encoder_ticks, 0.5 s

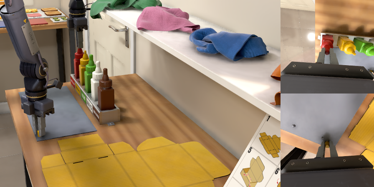R joints -8 36 -11 129 -43 20 11, 337 -198 21, -1 0 -100, 50 -87 0, 14. L joints -22 48 -34 67 5 69 -3, 589 205 189, 1 0 -100, 0 -100 0, 14. Torso joints 571. Base. Camera 160 -1517 678, 35 86 -37, 93 -38 0
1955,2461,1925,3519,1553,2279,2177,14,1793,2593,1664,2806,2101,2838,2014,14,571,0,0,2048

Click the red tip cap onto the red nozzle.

1953,2456,1925,3523,1553,2279,2177,0,1788,2581,1664,2794,2095,2866,2017,0,571,0,0,2048
